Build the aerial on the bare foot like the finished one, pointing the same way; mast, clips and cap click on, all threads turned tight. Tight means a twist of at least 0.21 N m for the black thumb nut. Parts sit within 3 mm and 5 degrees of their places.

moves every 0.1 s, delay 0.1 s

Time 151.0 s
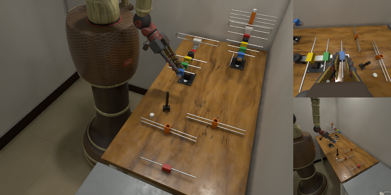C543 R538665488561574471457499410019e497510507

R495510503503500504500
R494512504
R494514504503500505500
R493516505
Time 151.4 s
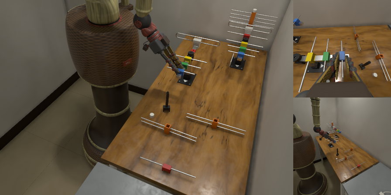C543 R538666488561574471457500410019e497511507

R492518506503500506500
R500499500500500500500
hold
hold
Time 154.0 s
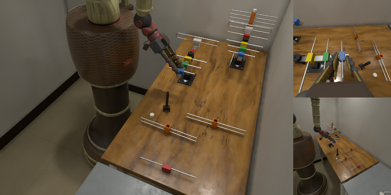C543 R538665488560574471457499410029e496510508

R498499500
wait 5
R498498501500500499500
hold
hold
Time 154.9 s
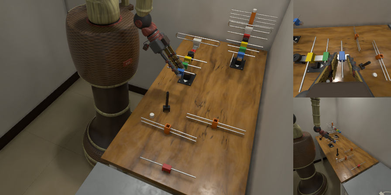C543 R538666488560575471457499410032e496510508

hold
R496492501
R492483502
R486474502
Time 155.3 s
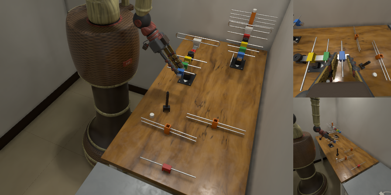C543 R537664488561574471457500410032e496509508

R481471499500500500506
R478477489
R477485476501499501500
R474494463501497502500
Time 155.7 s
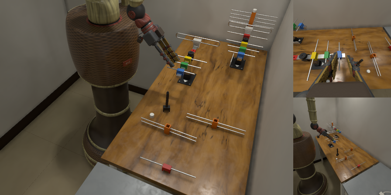C543 R531655488561574471457500410032e485500510

R472499455501495502500
R471509455501492502500
R473518461501490503500
R479531470501487503500
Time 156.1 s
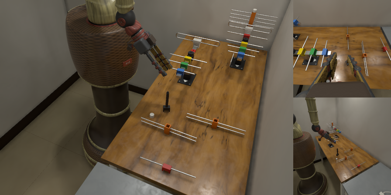C543 R519656469561576478466500406038e473499496

R485540478500485503500
R490547487500484502500
R494545494499485502500
R497535499499489502500
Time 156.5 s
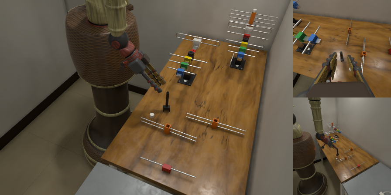C543 R514670461561578490483500401038e469512475

R499523502499493502500
R499510502500497501500
hold
R500498501500500500500
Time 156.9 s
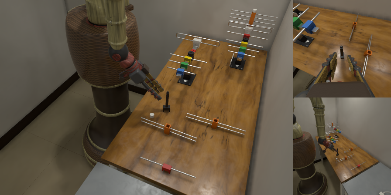C543 R513682460560580497495500400038e470523467

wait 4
R500499501
hold
hold
R500498501
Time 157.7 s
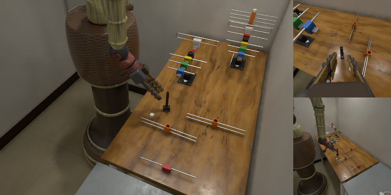C543 R514682460560580497495500400038e470523467

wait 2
R504504501499499500500
R508510501499498500500
R512517501
R515520500500498500500
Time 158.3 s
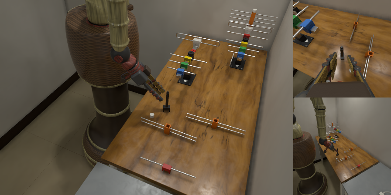C543 R516685460560580498497499400038e472525466

R516522500
R516521500499499500491
R513517501
R510512502
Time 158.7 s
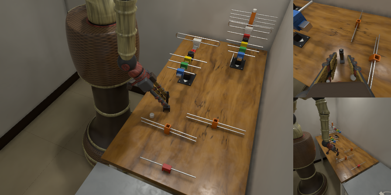C543 R523694460560580499499499400038e478534464

R505505501500501500500
hold
R499498500
R499499501500500500471
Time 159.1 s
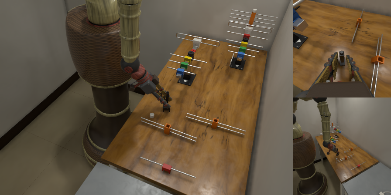C543 R525696460560580498498499400029e482537464

hold
hold
hold
hold
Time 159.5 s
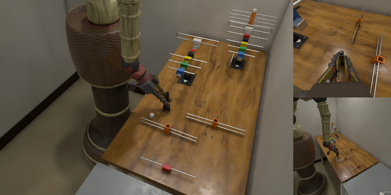C543 R525697460560580498498499400011e482537464

hold
hold
hold
hold
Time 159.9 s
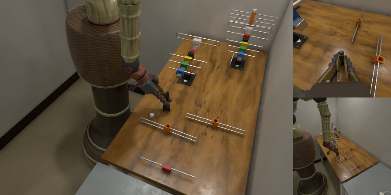C543 R525697460560580498498499400010e482537464

hold
R500490501
R500480503
R503464508498502504500
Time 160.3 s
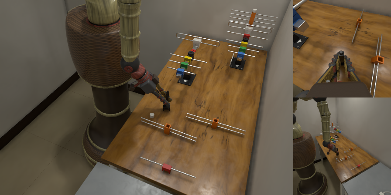C543 R525695460560580498498499400010e481536464

R507453516497505508500
R512443522495508512500
R514440527494510513500
R514439528494510512500
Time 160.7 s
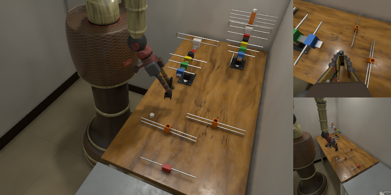C543 R528676466550586489490493401010e485517481

R514441528494511510500
R515445531496510506500
R517448536499508503500
R521453543502506498500
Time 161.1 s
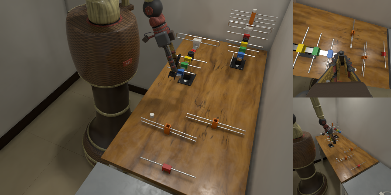C543 R534654479537590476477484404010e481495514

R527457549504504492500
R530465557505502486500
R534472562505501480500
R535479567506499476500
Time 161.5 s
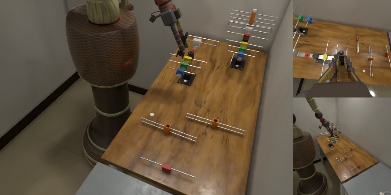C543 R544638498546586477470491405010e469486532

R535484568508498475500
R535488568511497478500
R535491568513496485500
R535497567513497493500
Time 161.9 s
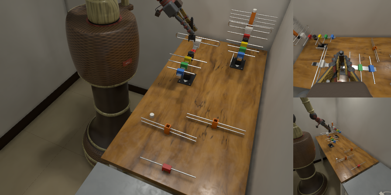C543 R557632525570570486471510405010e467488540

R534505565508500501500
R532514561502503506500
R527522554497505509500
R522529547494506510500
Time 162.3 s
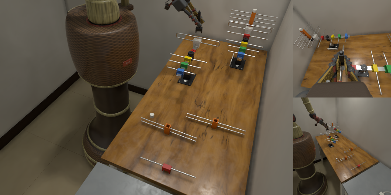C543 R571636550568573490468516407010e478490548

R518533540493507510500
R515535534492507509500
R509531523495505506500
R503523511
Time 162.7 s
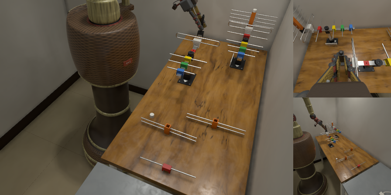C543 R578650566555579475458501409010e501497565

R499511502
R497502499
R497498499500500500500
hold
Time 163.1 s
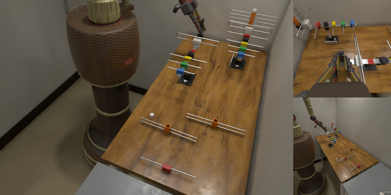C543 R579655567555580475458501409010e506502569

hold
hold
R499498500
hold
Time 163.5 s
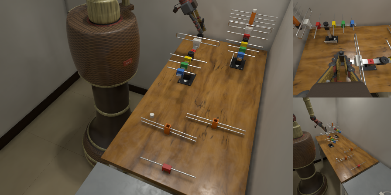C543 R579655567554580474457500410010e507502570

R498500499501501499500
R498502499501502499500
R498504499
R499504500
